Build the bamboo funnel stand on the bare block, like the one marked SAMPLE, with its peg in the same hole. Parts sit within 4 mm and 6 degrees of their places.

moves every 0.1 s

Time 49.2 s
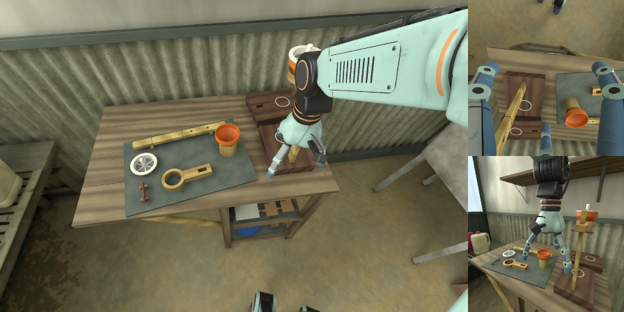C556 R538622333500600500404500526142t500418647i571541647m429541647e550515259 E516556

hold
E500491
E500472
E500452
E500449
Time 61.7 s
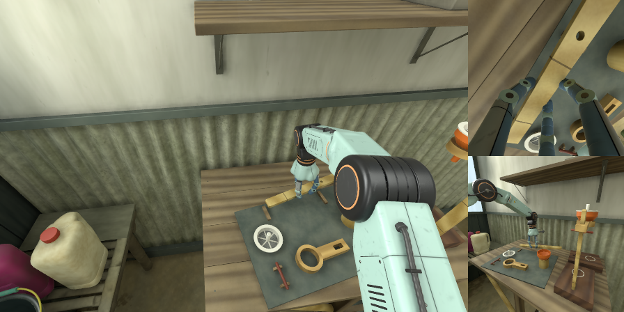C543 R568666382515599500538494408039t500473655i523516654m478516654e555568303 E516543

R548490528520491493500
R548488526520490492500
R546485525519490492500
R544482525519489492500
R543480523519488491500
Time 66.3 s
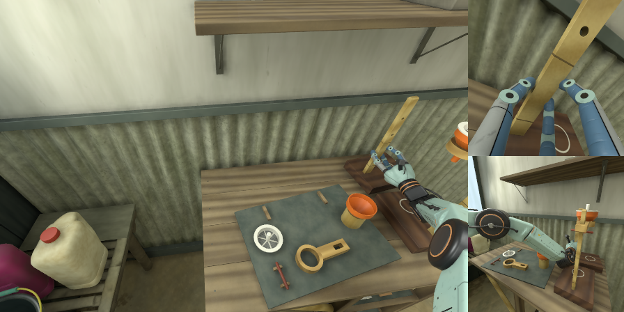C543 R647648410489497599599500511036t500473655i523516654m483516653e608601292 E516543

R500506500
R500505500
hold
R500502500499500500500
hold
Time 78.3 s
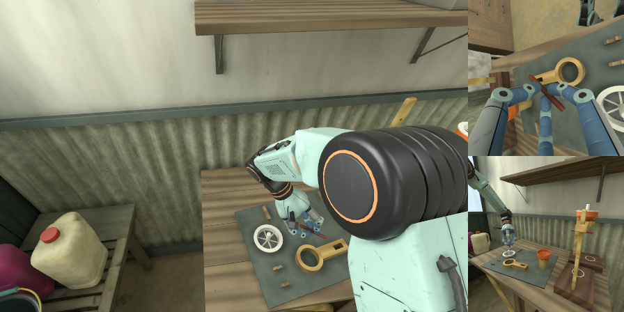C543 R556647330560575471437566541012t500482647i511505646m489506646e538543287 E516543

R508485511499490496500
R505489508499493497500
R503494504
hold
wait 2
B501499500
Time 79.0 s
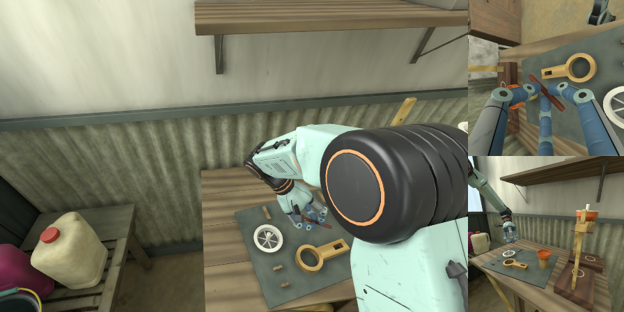C543 R558643333565572476436569535012t500482647i511505646m489506646e538541285 E516543

B502495500
B504490500
B506485500
B508481500
B510477500
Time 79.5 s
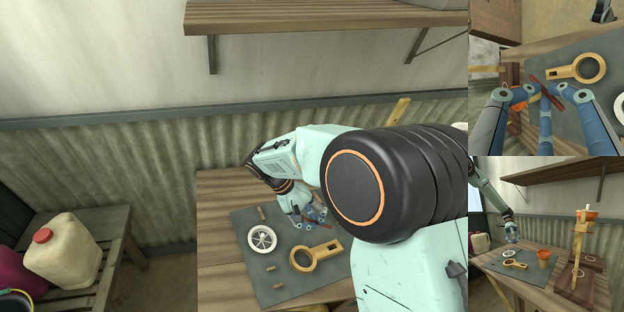C543 R558643333565572476436569535012t500482647i511505646m489506646e538541285 E516543

B512473500
B513470500
B514467500
B515466500
B516464500
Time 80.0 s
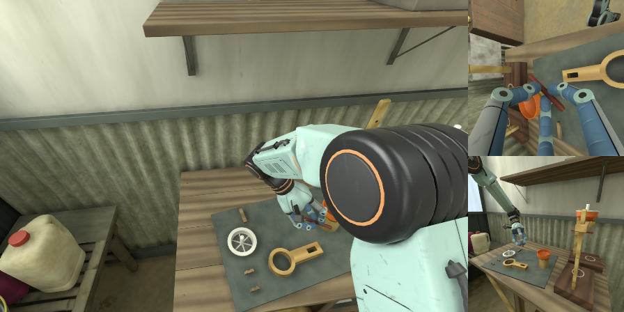C543 R558643333565572476436569535012t500482647i511505646m489506646e538541285 E516543

B516463499
B516464499
R500500500 B516465500
B515466500
B514468500
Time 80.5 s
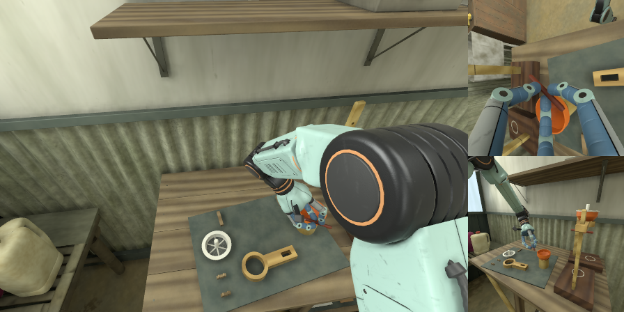C543 R558643333565572476436569535012t500482647i511505646m489506646e537541285 E516543

B513470500
B511474500
B509478500
B508482500
B506487500
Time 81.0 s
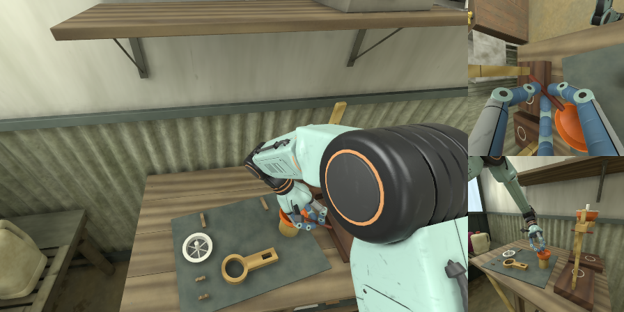C543 R558643333565572476436569535012t500482647i511505646m489506646e537541285 E516543

B504491500
hold
hold
hold
hold
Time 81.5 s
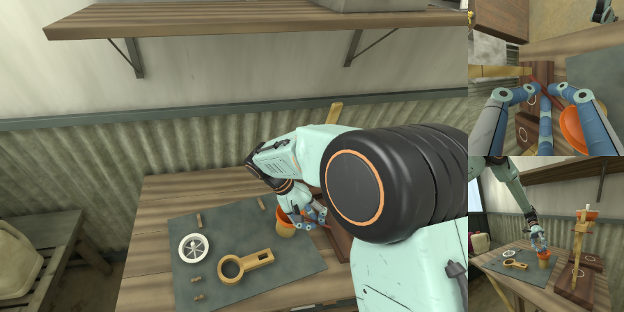C543 R558643333565572476436569535012t500482647i511505646m489506646e538541285 E516543

hold
R508499499496496497500
R516499498492492493500
R521498497489489490500
R525496497486488488500
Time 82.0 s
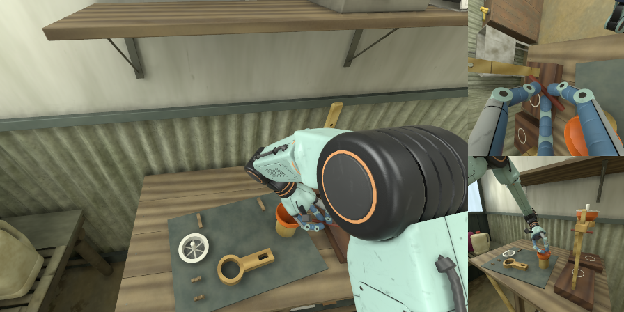C543 R565642333574563476440577520012t500482647i511505646m489506646e537543287 E516543

R526495499485487487500
R525494500484486487500
R523492501484487486500
R521492502484487486500
R518491505484487486500
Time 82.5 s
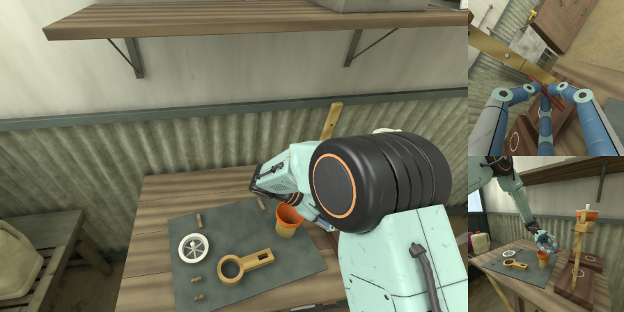C543 R578637333591536482461590482012t500482647i511505646m489506646e537548291 E516543

R517491506483488486500
R515491507483488486500
R512490509484488486500
R510490512484488486500
R509491514484488486500
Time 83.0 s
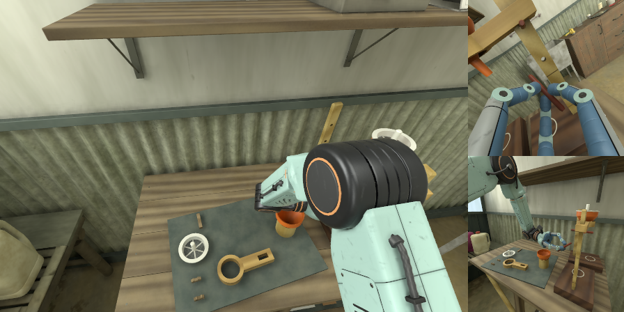C543 R586631338600507497492585448012t500482647i511505646m489506646e538554295 E516543

R507491516483488486500
R506490518483488486500
R504491520483487487500
R502491522484487487500
R501491524484487487500
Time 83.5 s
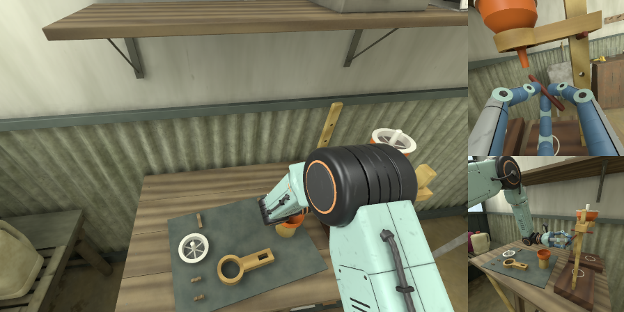C543 R589625350596485522527562426012t500482647i511505646m489506646e539558298 E516543

R500492526484487488500
R499491528483486488500
R498490530483486488500
R498488531483486488500
R498487532483487488500
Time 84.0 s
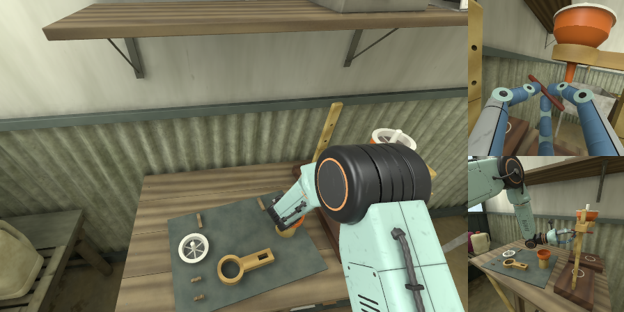C543 R588620366582475551556528422012t500482647i511505646m489506646e544557298 E516543

R497485533484487488500
R497483533484487488500
R497482528485488489500
R498483524487490490500
R499486518491492493500
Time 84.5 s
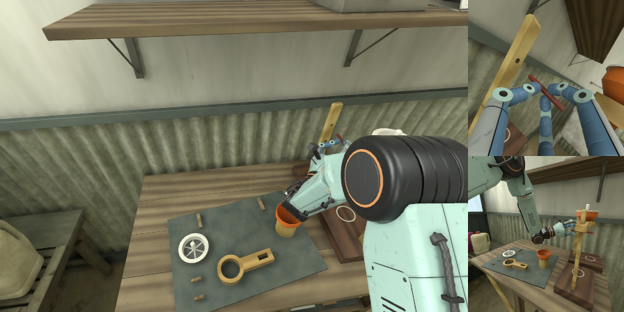C543 R585611383564477574574492434012t500482647i511505646m489506646e550550294 E516543

R499489512494494495500
R499494506496497497500
R500498502
hold
hold
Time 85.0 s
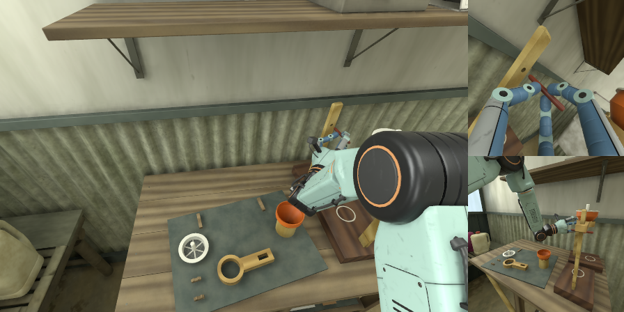C543 R585609387559479578577484438012t500482647i511505646m489506646e552548292 E516543

R500500506499499500500
R499499512499498499500
R498499511499499499500
R498500508
R497500508
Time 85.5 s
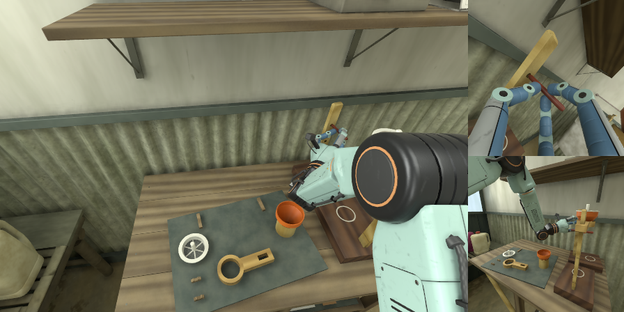C543 R584608391557480579578483440012t500482647i511505646m489506646e552549293 E516543

R497501508
hold
R500500502
R500499500
hold
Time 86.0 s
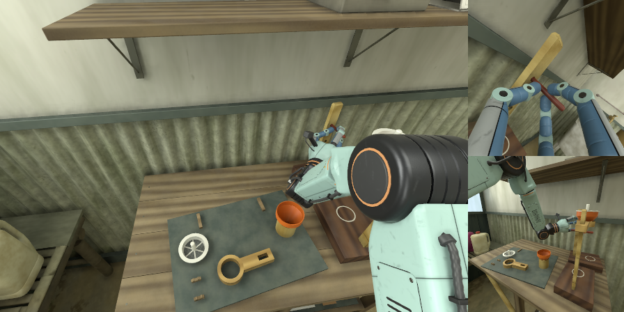C543 R583608394557480579578483440012t500482647i511505646m489506646e551550294 E516543

hold
hold
R499500503
R498500506
R498500506
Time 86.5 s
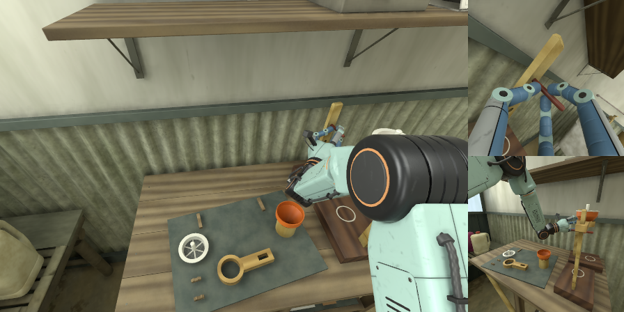C543 R583608395557480579578483440012t500482647i511505646m489506646e551550294 E516543

R499501505
R499501503
hold
hold
hold
Ri502501500m498501500
